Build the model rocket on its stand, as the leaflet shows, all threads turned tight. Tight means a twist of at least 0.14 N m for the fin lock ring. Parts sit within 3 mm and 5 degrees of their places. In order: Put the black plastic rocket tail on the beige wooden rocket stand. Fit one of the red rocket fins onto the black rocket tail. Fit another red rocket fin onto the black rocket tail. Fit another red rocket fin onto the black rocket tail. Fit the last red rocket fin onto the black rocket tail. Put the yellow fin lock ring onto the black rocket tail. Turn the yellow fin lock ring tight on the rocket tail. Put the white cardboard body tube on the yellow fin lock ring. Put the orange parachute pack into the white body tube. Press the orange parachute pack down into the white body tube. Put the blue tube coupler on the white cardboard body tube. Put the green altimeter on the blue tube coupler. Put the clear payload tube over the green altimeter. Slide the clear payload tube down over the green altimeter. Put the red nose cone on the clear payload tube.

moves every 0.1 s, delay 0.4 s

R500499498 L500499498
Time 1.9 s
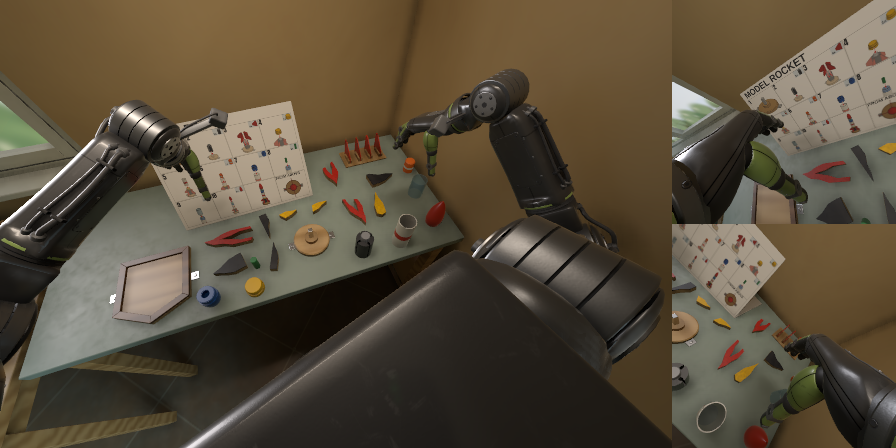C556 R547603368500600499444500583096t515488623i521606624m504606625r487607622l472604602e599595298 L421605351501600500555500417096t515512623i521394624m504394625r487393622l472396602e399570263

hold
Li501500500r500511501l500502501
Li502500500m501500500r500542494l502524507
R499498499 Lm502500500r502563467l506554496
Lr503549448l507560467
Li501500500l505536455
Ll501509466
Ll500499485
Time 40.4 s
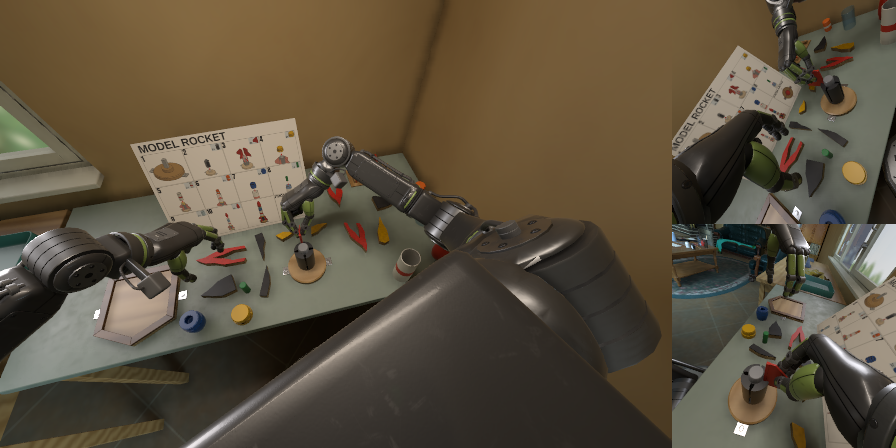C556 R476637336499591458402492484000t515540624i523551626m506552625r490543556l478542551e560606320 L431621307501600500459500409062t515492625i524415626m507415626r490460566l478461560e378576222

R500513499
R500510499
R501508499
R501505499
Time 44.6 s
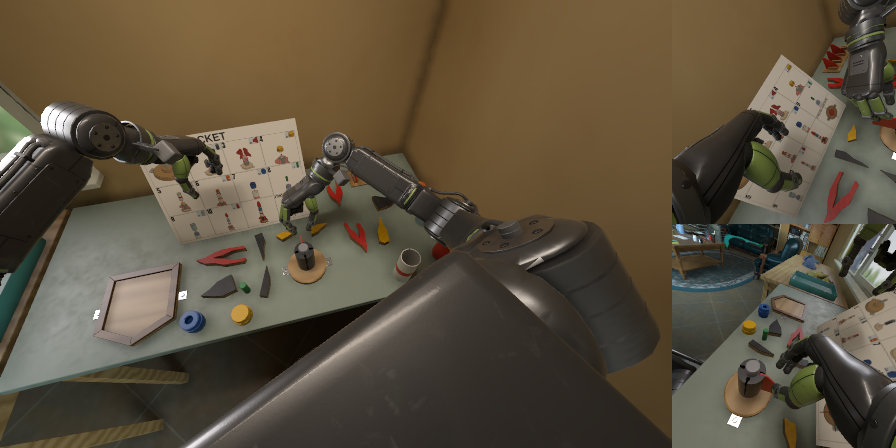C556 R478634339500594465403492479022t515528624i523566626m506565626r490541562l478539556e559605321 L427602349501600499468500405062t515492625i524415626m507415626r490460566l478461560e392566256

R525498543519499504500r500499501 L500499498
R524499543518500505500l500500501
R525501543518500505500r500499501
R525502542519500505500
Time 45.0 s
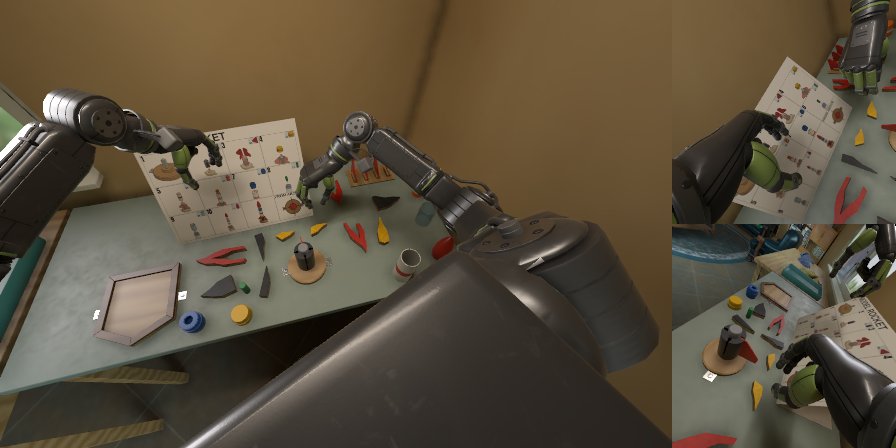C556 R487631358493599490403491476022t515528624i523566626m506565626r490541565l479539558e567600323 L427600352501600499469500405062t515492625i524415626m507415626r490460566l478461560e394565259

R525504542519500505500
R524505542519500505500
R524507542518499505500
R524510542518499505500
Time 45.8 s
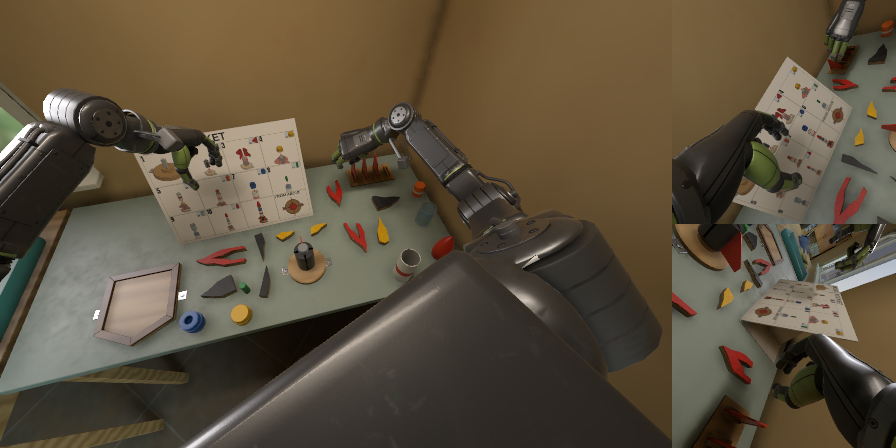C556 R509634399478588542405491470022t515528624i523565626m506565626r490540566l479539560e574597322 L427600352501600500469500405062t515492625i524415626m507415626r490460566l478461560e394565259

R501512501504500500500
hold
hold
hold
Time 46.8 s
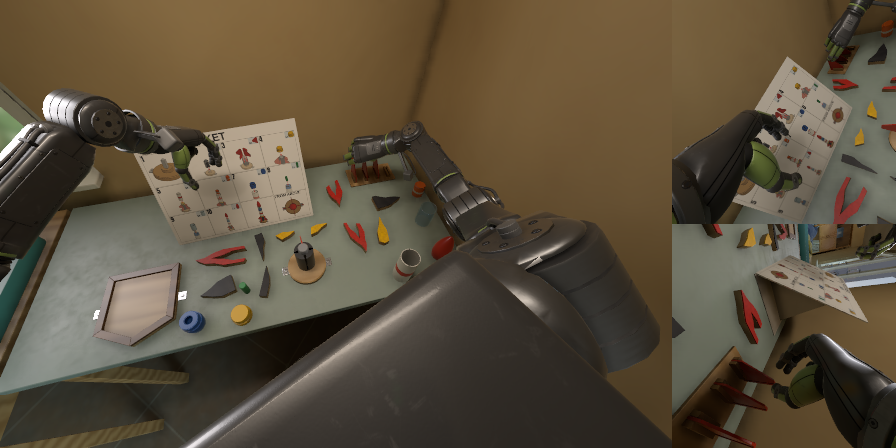C556 R516645413473574561406492468022t515528624i523565626m506565626r490540566l479539560e567600322 L426601352501600500469500405062t515492625i524415626m507415626r490460566l478461560e394565259

R500498499
hold
R500500498
R500510498
R500521498500501500500
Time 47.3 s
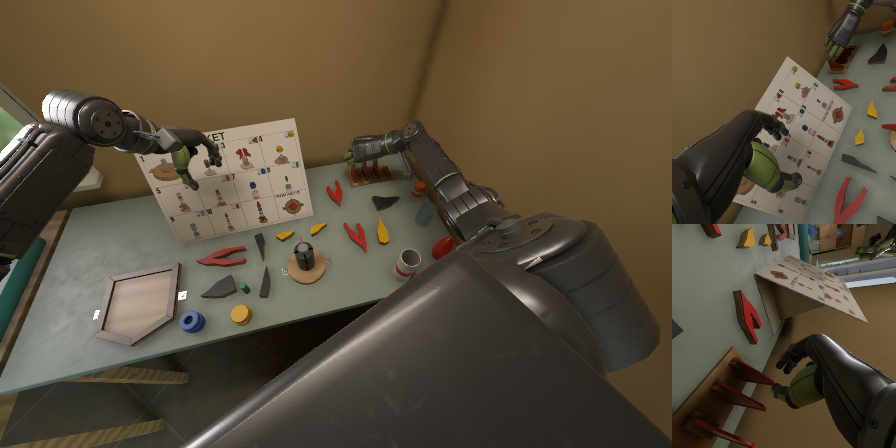C556 R516645413473574561406492468022t515528624i523565626m506565626r490540566l479539560e567600322 L426601352501600500469500405062t515492625i524415626m507415626r490460566l478461560e394565259

R499525498
R499523498
R500513498
hold
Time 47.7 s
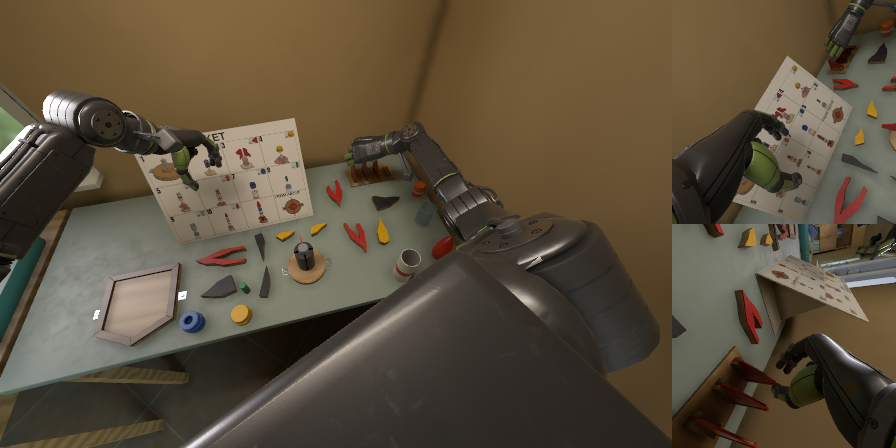C556 R516647413473574561406492468022t515528624i523565626m506565626r490540566l479539560e566600322 L426601352501600500469500405062t515492625i524415626m507415626r490460566l478461560e394565259

L500498498
hold
Rt500505500i500494500m500494500
hold
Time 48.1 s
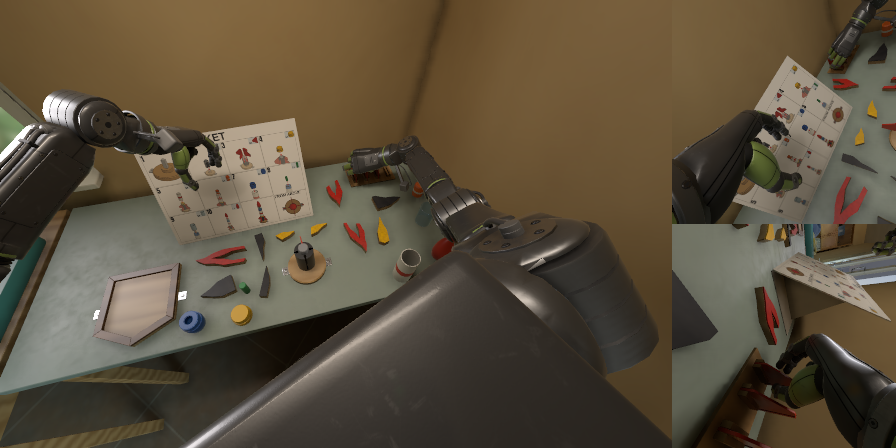C556 R516657413473574561405492469022t515528624i523565626m506565626r490540566l479539560e562602323 L426601352501600500469500405062t515492625i524415626m507415626r490460566l478461560e394565259

Rt500505500i500494500m500494500
Rt500505500i500494500m500494500
Rt500505500i500494500m500494500
Rt500505500i500494500m500494500
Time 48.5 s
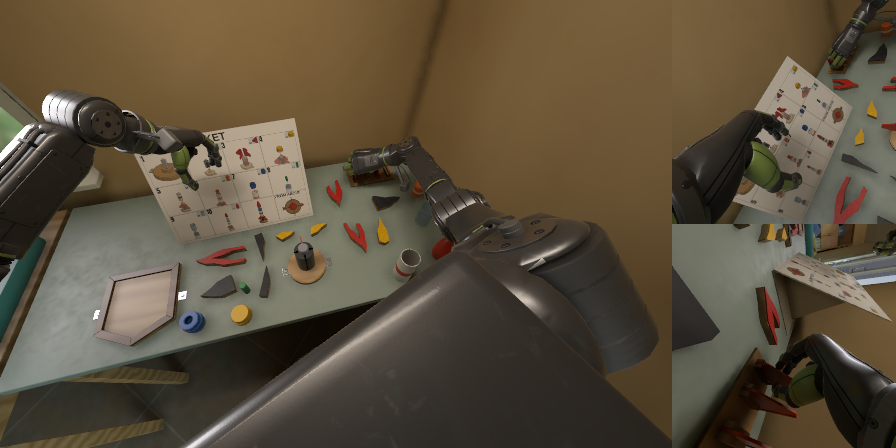C556 R516657413473574561405492469016t515531625i524562626m506562626r490540566l479539560e562602323 L426601352501600500469500405062t515492625i524415626m507415626r490460566l478461560e394565259

Rt500505500i500494500m500495500
Rt500501499i500498499m500498499
Rt502516494i498492496m499493495r500501498l500500499
Rt504530485i496486493m499487491r500500497l501500497
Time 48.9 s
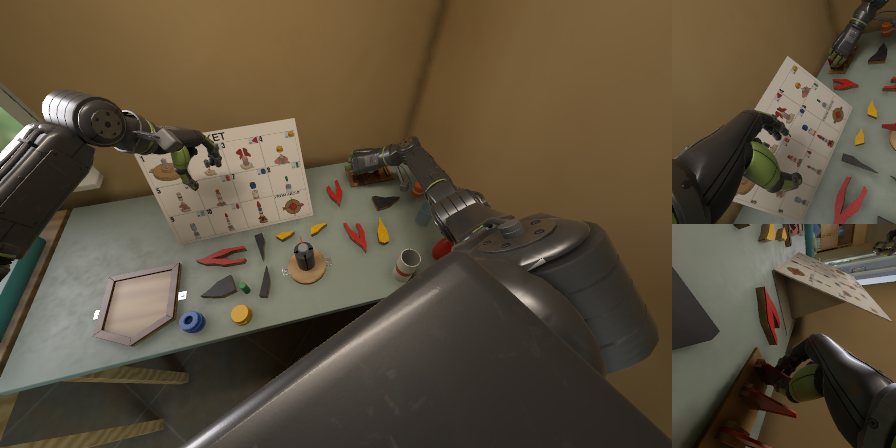C556 R516657413473574561405492469002t515537625i524555626m506554626r490540566l479539560e562602323 L426601352501600500469500405062t515492625i524415626m507415626r490460566l478461560e394565259

Rt505538478i495481490m498483489r500500497
Rr500500497l501501497
Rt506536479i496481490r500500497
Rr500500497l500500498
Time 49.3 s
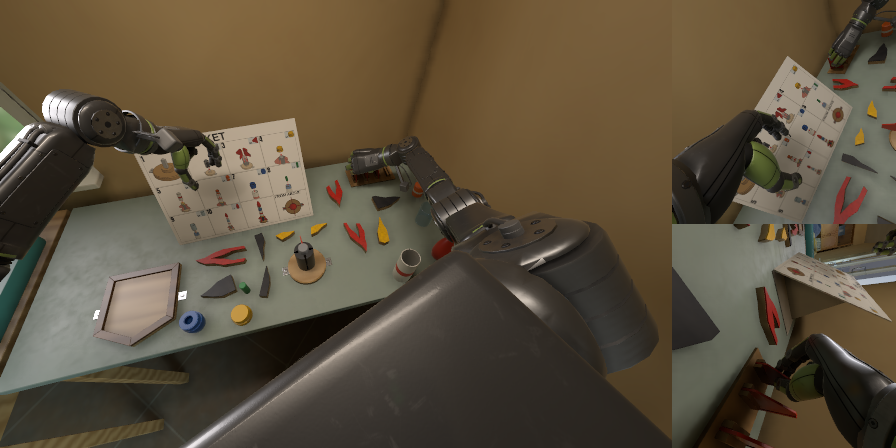C556 R516657413473574561405492469000t515539624i524552625m506552625r490540565l478539559e562602323 L426601352501600500469500405062t515492625i524415626m507415626r490460566l478461560e394565259

Rt505535480r500500497l500500498
hold
Rr500501497l500501498
hold
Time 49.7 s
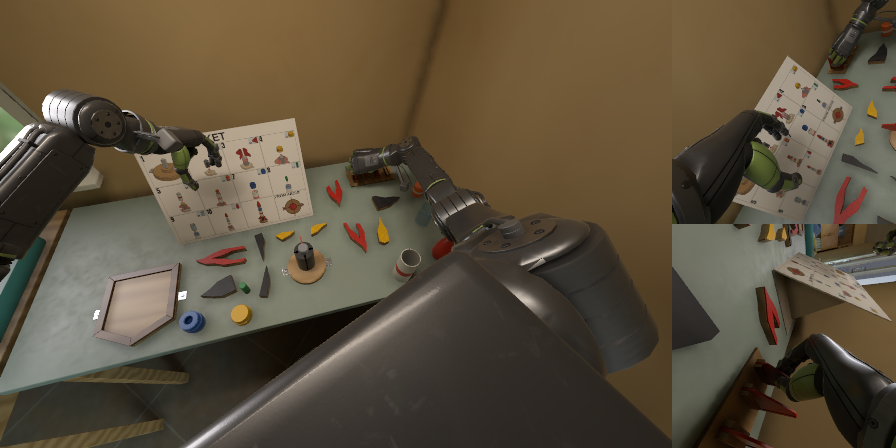C556 R516657413473574561405492469000t515541623i523552625m507552625r490540561l479540555e562602323 L426601352501600500469500405062t515492625i524415626m507415626r490460566l478461560e394565259

hold
Rr500501499l500501499
R500496498
R500486498
R500474498501501500500r499501499l500501499
R498464495501507500500
R495457491500513500500
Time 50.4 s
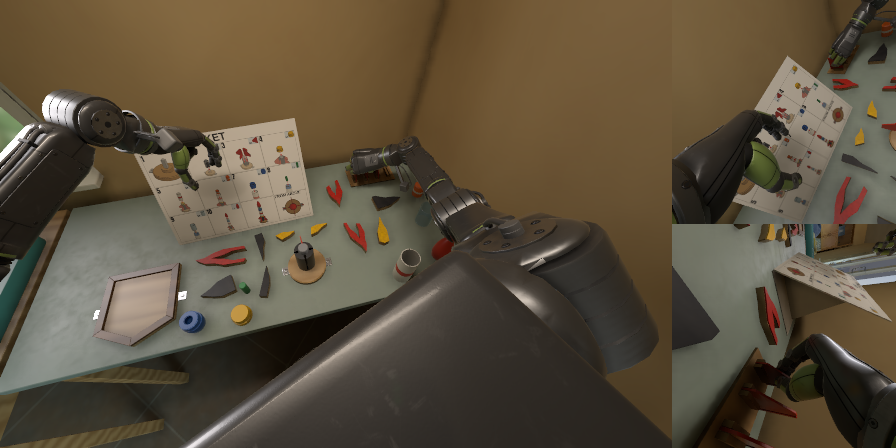C556 R516657413473574561405492468000t515540623i522552625m507552625r490541557l478541552e562602323 L426601352501600500469500405062t515492625i524415626m507415626r490460566l478461560e394565259

R489456481500516500500
R483458472500517500500
R478463464500518501500
R475468460500518501500e504512482
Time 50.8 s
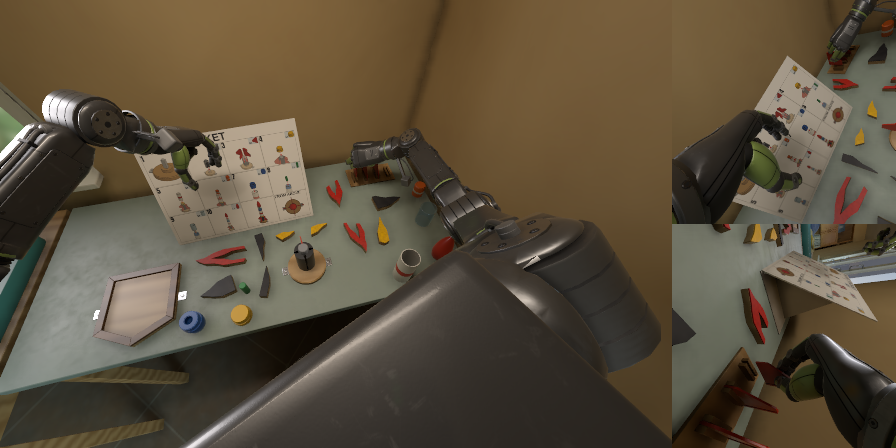C557 R516647412476574563404492473000t515541623i522552625m507552624r490542556l478542551e568602320 L426601352501600500469500405062t515492625i524415626m507415626r490460566l478461560e394565259

R474474458500519501500e487524480
R475478458501519501500e475529480
R475481457501519500500
R475484457500519500500
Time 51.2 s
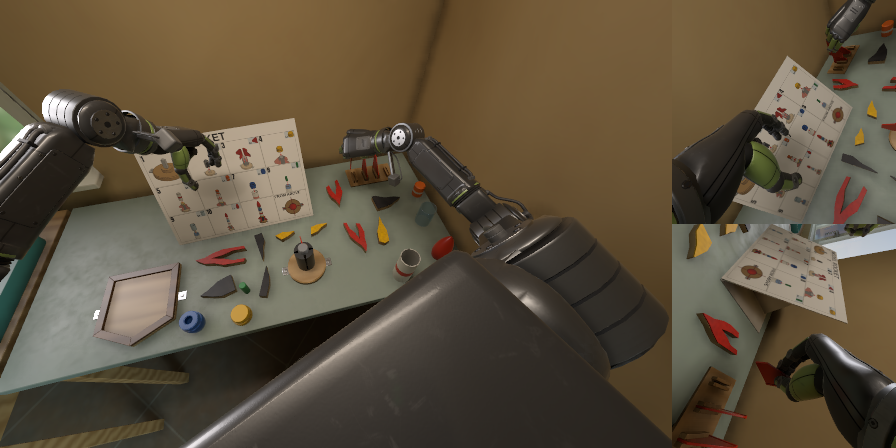C556 R510630402493574567400493497000t515541623i522552625m507552624r489542556l478542551e580602312 L426601352501600500469500405062t515492625i524415626m507415626r490460566l478461560e393565259

R475486456500520500500
R475489456500519500500
R474491455500519500500
R474493455500519499500
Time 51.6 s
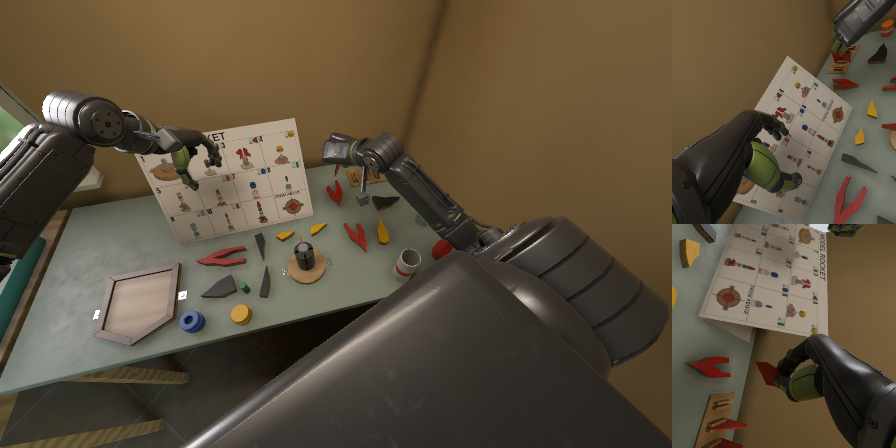C556 R500621384511574566403492525000t515541623i522552625m507552624r489542556l478542551e572613303 L426601352501600500469500405062t515492625i524415626m507415626r490460566l478461560e394565259

R474495455500519499500e455507489
R474497455500519499500e458502491
R475500456500519499500t504535480r500501500e456501484
R475503456500519499500e456500479
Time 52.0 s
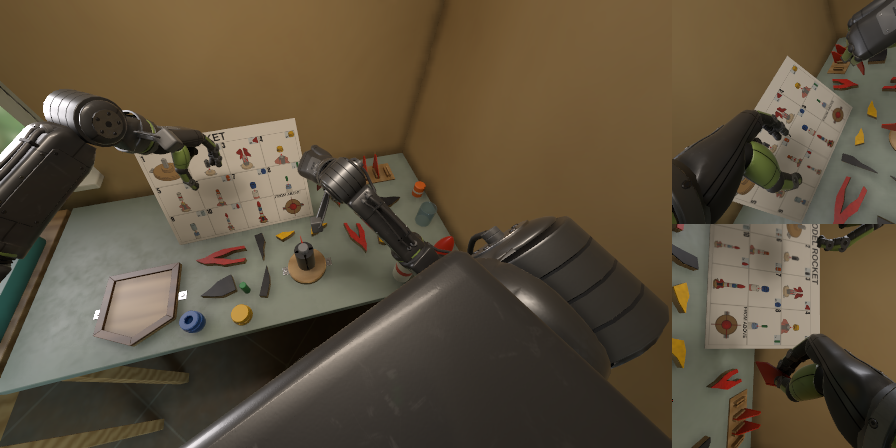C556 R490617365529575560415492552000t515541623i522552625m507552624r489542556l478542551e552623295 L426601352501600500469500405062t515492625i524415626m507415626r490460566l478461560e394565259

R475506455500519500500e462496489
R476508457500518500500e466494492
R481513465500516500500e471495481
R490511481500510500500e483498482
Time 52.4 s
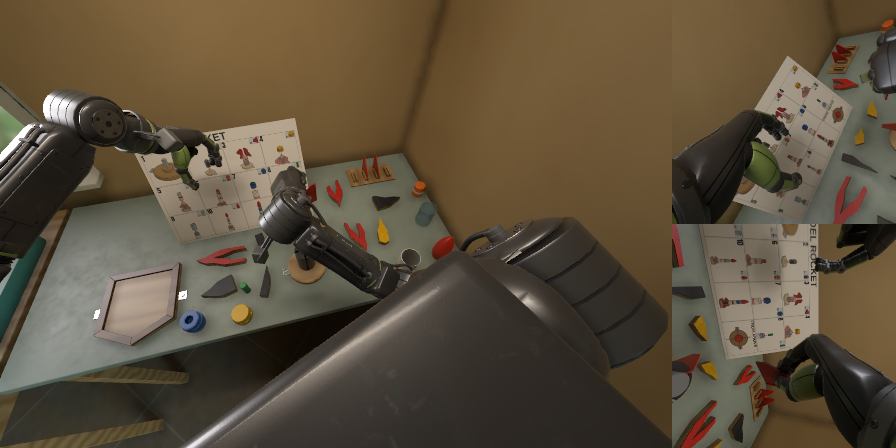C556 R480616345545575549433492574000t515541623i522552625m507552624r490542556l478542551e533625289 L426601352501600500469500405062t515492625i524415626m507415626r490460566l478461560e394565259

R498504494
hold
hold
hold
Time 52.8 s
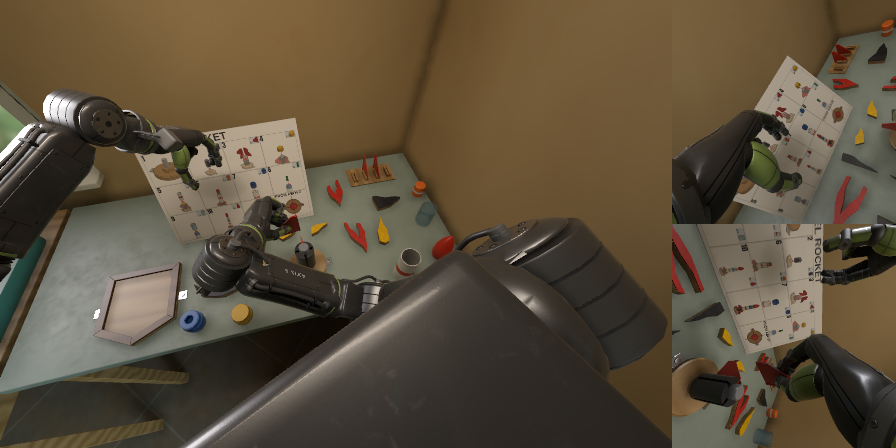C556 R470620327557574535455492589000t515541623i522552625m507552624r490543556l478542551e518623282 L426601352501600500469500405062t515492625i524415626m507415626r490460566l478461560e394565259

hold
hold
R501500499
R502500500
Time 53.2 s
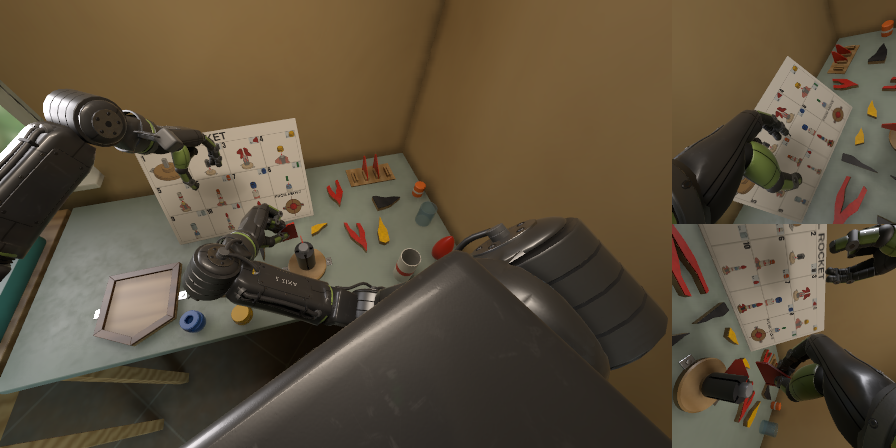C556 R469621326558574533458492590000t515541623i522552625m507552624r490543556l478542551e517623280 L426601352501600500469500405062t515492625i524415626m507415626r490460566l478461560e394565259

R502500500
hold
hold
hold
R502499500 L502499499 B500501500
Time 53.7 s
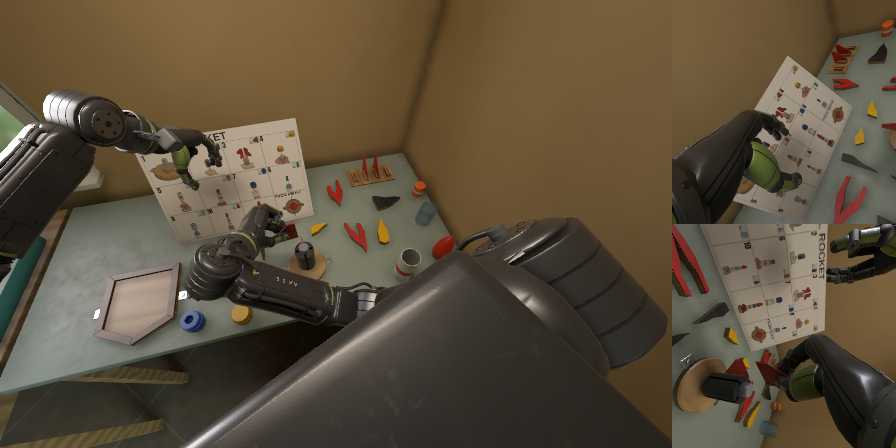C556 R469622326558574533458492590000t515541623i522552625m507552624r490543556l478542551e517623280 L426601352501600500469500405062t515492625i524415626m507415626r490460566l478461560e394565259

R503499500 L503499500 B501502500
R505499500 L505499500 B502504500
R506499500 L506499501e502497502 B502505500
R507499501 L507499501 B502507500
R509499501 L508498501 B503508500
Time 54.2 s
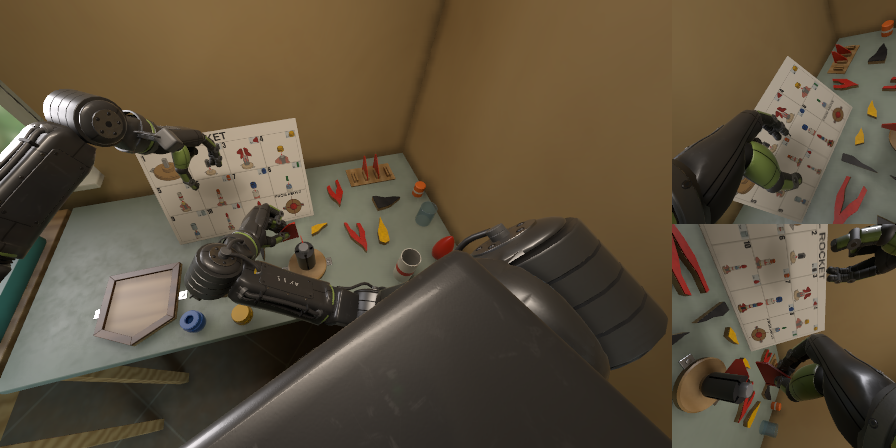C556 R470622326558574533458492590000t515541623i522552625m507552624r490543556l478542551e517623280 L427601352501600500469500405062t515492625i524415626m507415626r490460566l478461560e394565259

R510499501 L510499500 B503509500
R511499502 L511499501 B504510499
R512499502 L513499502 B504512499
R513499502 L513499503 B505513500
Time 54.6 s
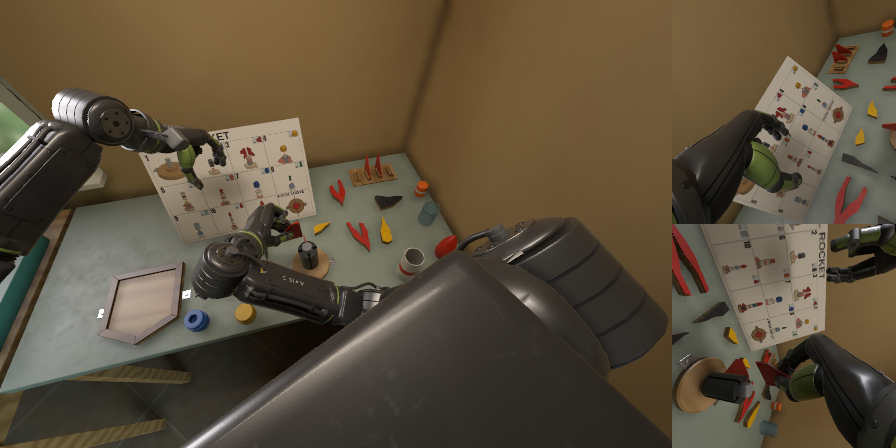C556 R472622326558575533458492590000t515541623i522552625m507552624r490543556l478542551e519624280 L429601353501600500468500405062t515492625i524415626m507415626r490460566l478461560e395564260

R513499502500500499500t503535480i496482491 L513499502 B505513500
R515499503 L515499502 B505514500
R516499503i495483492 L516499503 B505515499
R516499502i494487494m497481489 L516499502500499500500 B505515499
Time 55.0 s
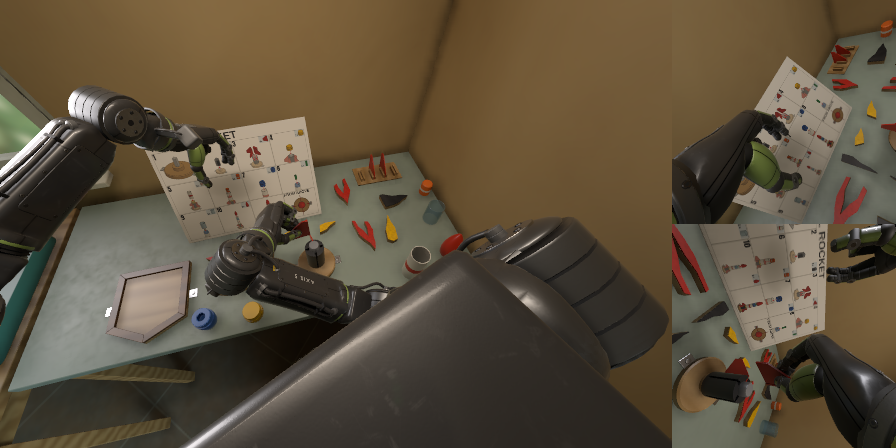C556 R477622328558575533458492590000t515541623i522552625m507552624r490543556l478542551e523625281 L434601354501600500468500405062t515492625i524415626m507415626r490460566l478461560e397564262

R515499503i494489495 L516499502 B505515500
R515499503i494488494 L515499503 B506515500
R516499503i495485492 L515499503 B506516500
R515499503 L515499503 B505515499
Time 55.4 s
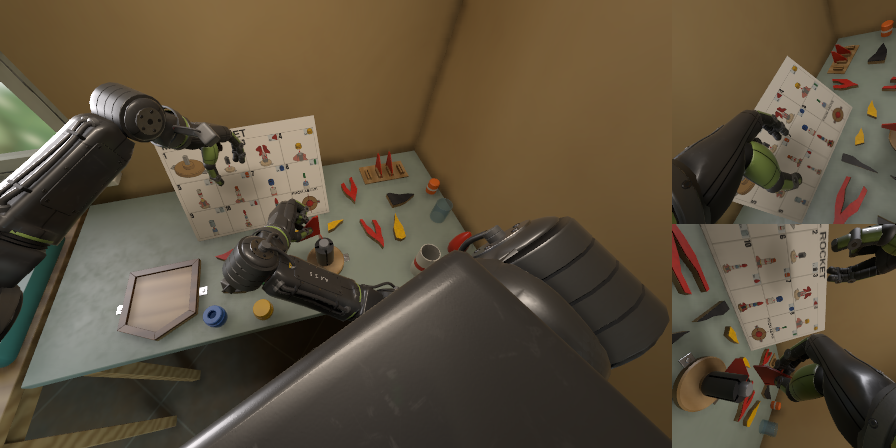C556 R483622329558574533457493590000t515540623i527550625m507553625r490543556l478542551e529626281 L440601356501600500469500405062t515492625i524415626m507415626r490460566l478461560e401564265

R515499503i494486493 L515499502 B505515499
R515499502t504535480i493490496m498480488 L515498502 B505514500
R514499502i493488495m498480487e513500504 L514499502 B505514500
R513499502i494485493 L513499502 B505513500
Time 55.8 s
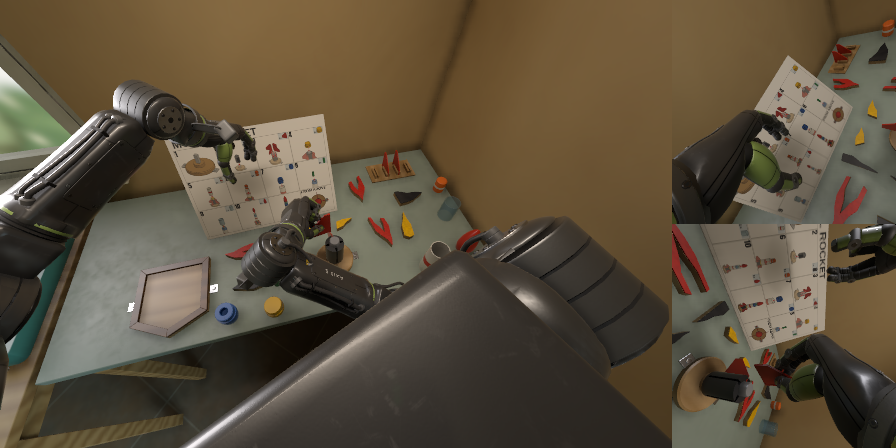C556 R490622331558574533457493590000t515541623i527551624m507553626r490543556l478542551e535627281 L447601357501600499469500405062t515492625i524415626m507415626r490460566l478461560e404564268

R512499503t505533481i495480490m499481488 L512499502 B504512499
R510499502i497477488m499483490 L511499501 B504510500
R510499501 L510499501 B503509500
R509499501t503534481i496480490 L509498501 B503508500
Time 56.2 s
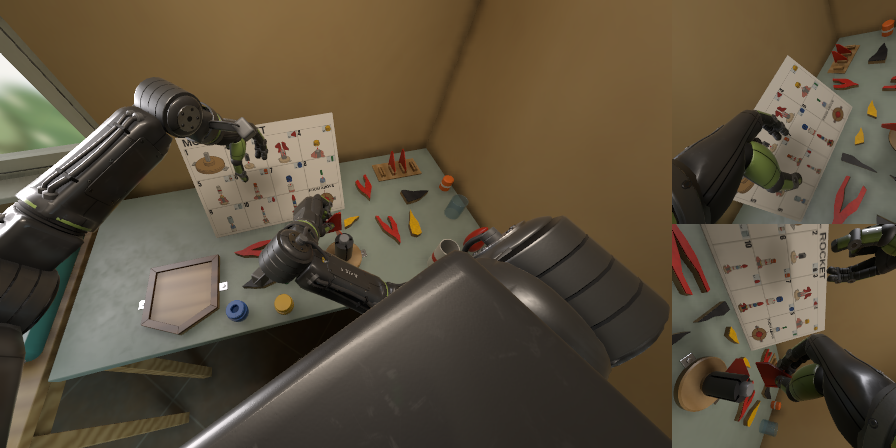C556 R496622332558574533457493590000t515542623i523554626m505552625r490543556l478542551e540627282 L453601359501600499469500405062t515492625i524415626m507415626r490460566l478461560e408564271

R507499501i495483492m498482489 L507498500e503495503 B502507499
R506499500 L505499500e502496502 B502505500
R504499500i495481490 L503499500 B502504500
Ri496479489 L503499499
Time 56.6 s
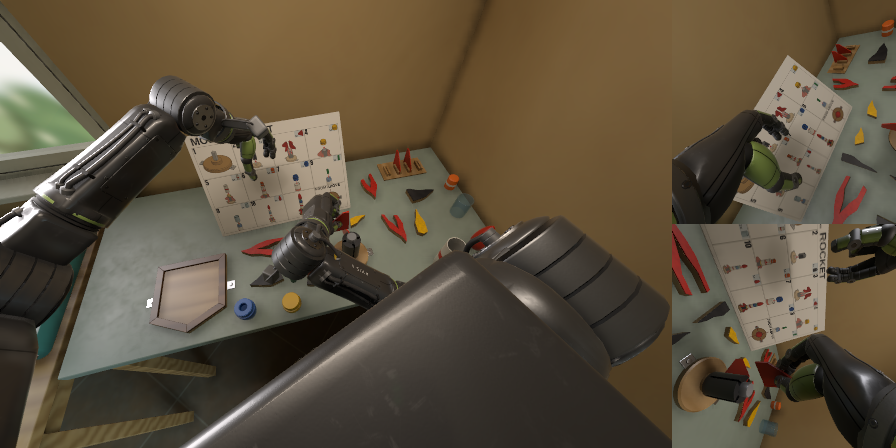C556 R500622333558574533457493590000t516541623i525552625m507552625r490543556l478542551e545627282 L458601360501600499469500405062t515492625i524415626m507415626r490460566l478461560e410564273

R501499499i495480490
Ri495483492
hold
Ri496480490
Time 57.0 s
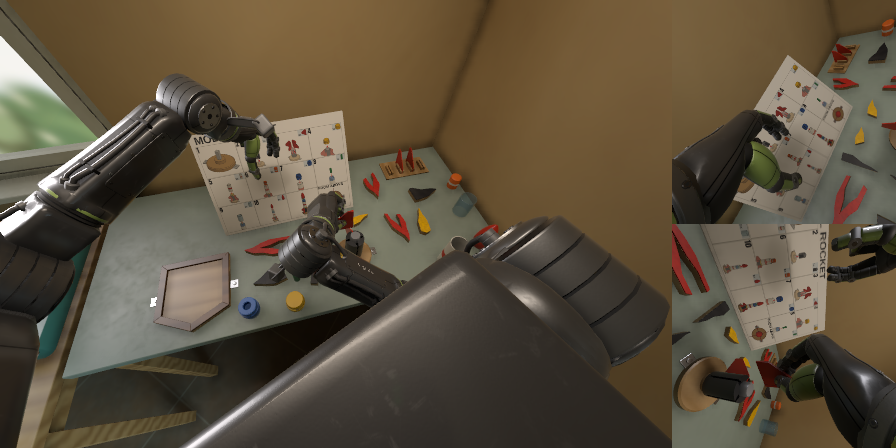C556 R502621334558574533458493590000t515541623i525553625m506552625r490543556l478542551e546627282 L459600360501600499469500405062t515492625i524415626m507415626r490460566l478461560e411562274

Rt503533481i499476487
hold
Ri496480490
Ri495483492
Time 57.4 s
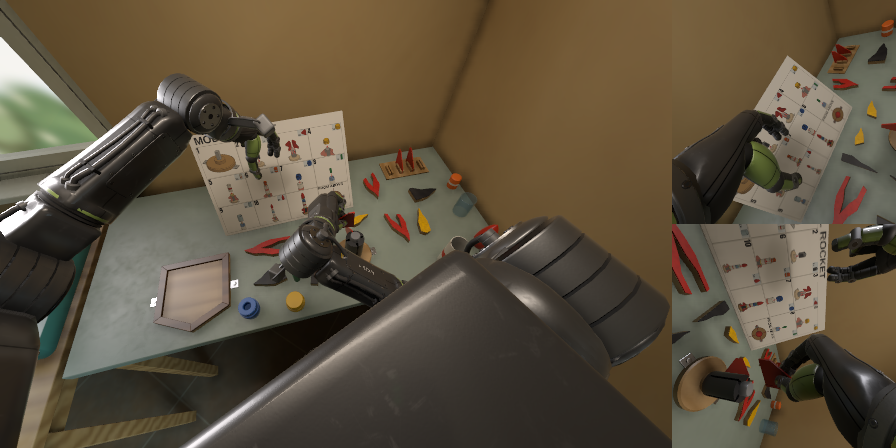C556 R503621334558574533458493590000t515541623i518554626m505551625r490543556l478542551e546627282 L460600360501600499469500405062t515492625i524415626m507415626r490460566l478461560e411562274

hold
hold
R496505492500504500500i493488494
R492512486500508500500t504535481i493490496m499481488e486503481
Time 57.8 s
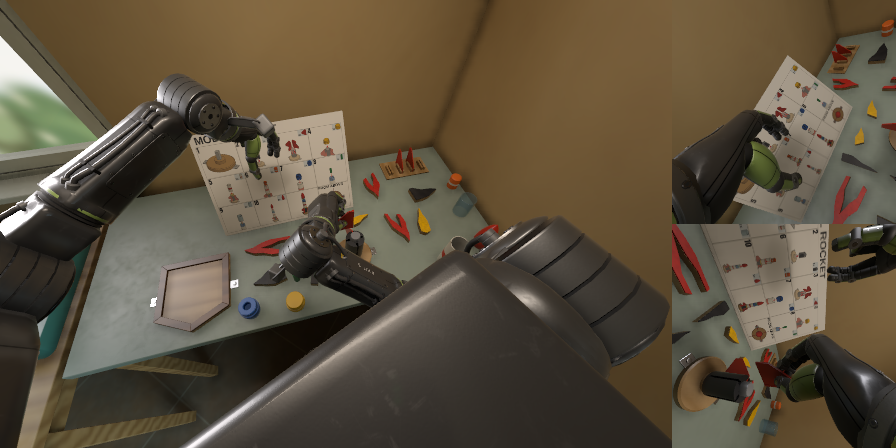C556 R503622334558574533458493590000t515541623i524552625m506552625r490543556l478542551e546627282 L459601360501600499469500405062t515492625i524415626m507415626r490460566l478461560e411562274

R494518488500506500500i494488494e491504474
R498519494500503500500i495483491e501502481
R500512498e504501492
R500504500
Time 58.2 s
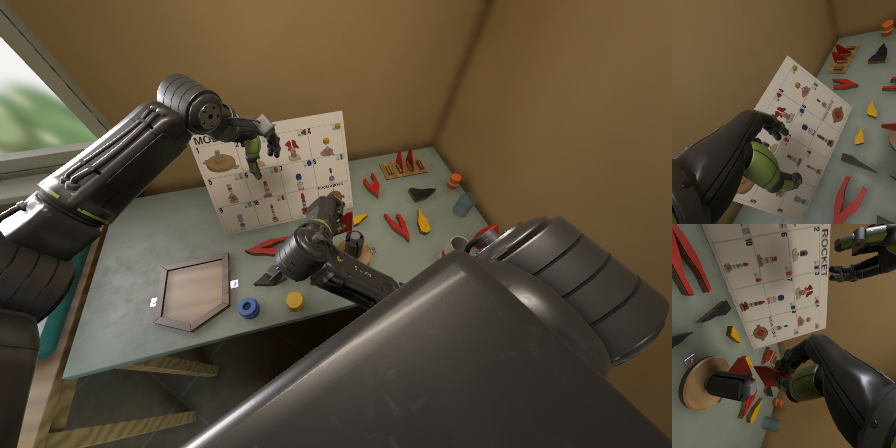C556 R501623332560574531461493592000t514541623i525551625m506553626r490543556l478542551e545627281 L459601360501600499469500405062t515492625i524415626m507415626r490460566l478461560e411562274

hold
hold
hold
hold
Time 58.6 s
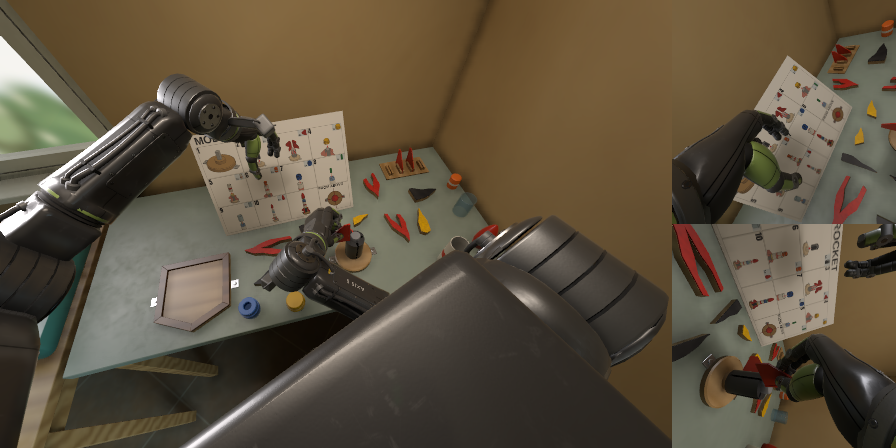C556 R501630330561574528466493594000t514541623i524553625m505553626r490543556l478542551e544628273 L460600360501600499469500405062t515492625i524415626m507415626r490460566l478461560e411562274

hold
hold
Rt505533482i495481491
R499498499
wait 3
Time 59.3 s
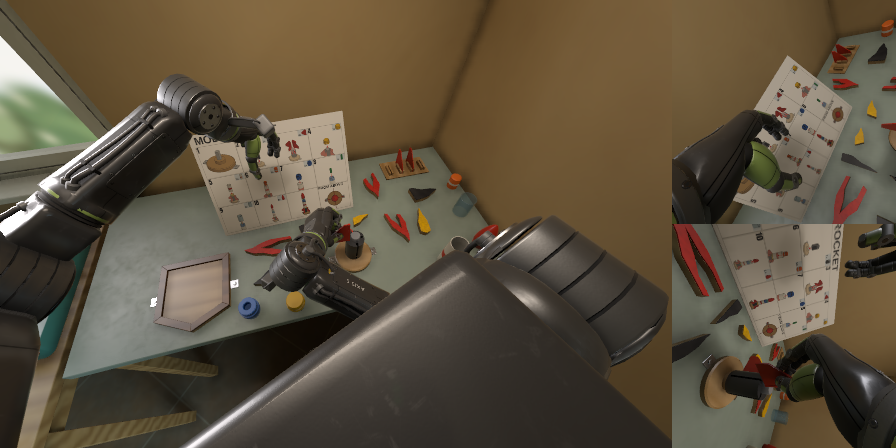C556 R501630330561574528465493594000t514541623i524553625m505553626r490543556l478542551e544628273 L460601360501600499469500405062t515492625i524415626m507415626r490460566l478461560e411562274

R500501498503499500500
R500503498506498501500
R501504499506498501500i496480490
R501504500506499501500
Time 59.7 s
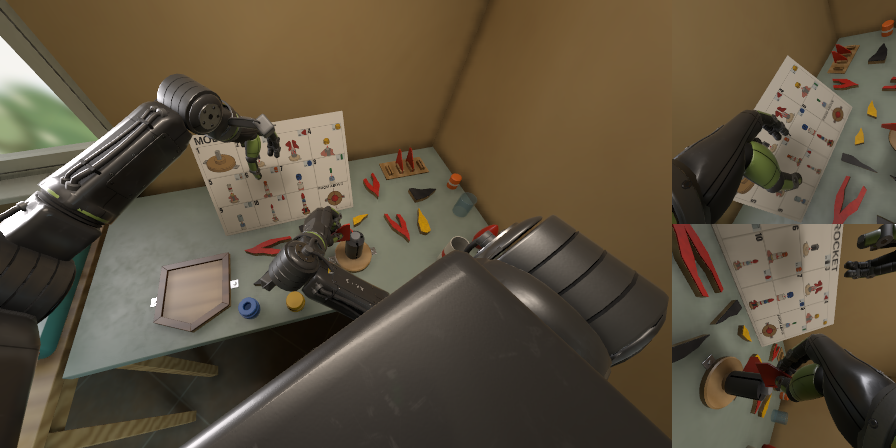C556 R500630330561574528465493594000t514541623i523553626m505552625r490543556l478542551e544628273 L460601360501600499469500405062t515492625i524415626m507415626r490460566l478461560e411562274

hold
hold
hold
hold
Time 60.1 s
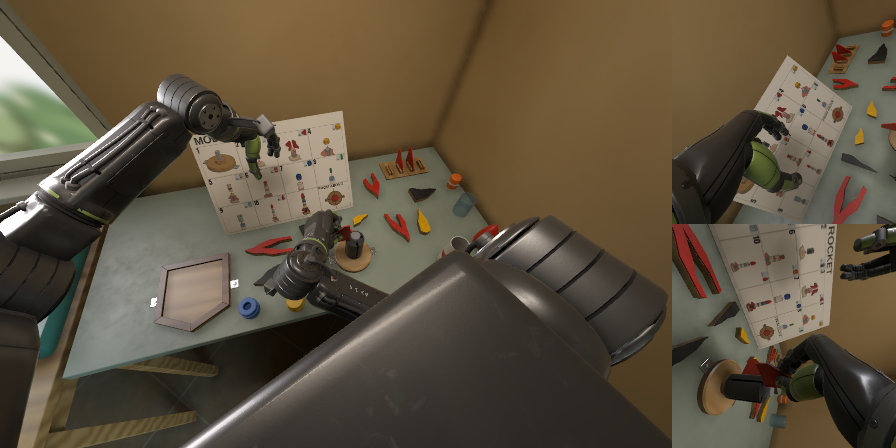C556 R500631330559573535464486592000t514541623i523553626m505552625r490543556l478542551e547628272 L460601360501600499469500405062t515492625i524415626m507415626r490460566l478461560e411562274

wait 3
R501499499499498500500
R501498499498497501500
R502498499497497502500
R502498498496497502500
R501500498
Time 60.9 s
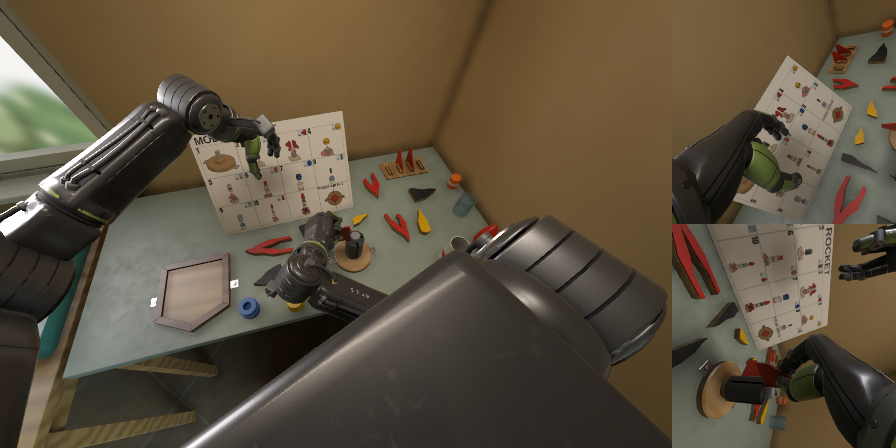C556 R500632330559572536463484592000t514541623i522553626m505552625r490543556l478542551e549628272 L459601360501600499469500405062t515492625i524415626m507415626r490460566l478461560e411562274

R500502499
R500503499
R500503499
R500503499
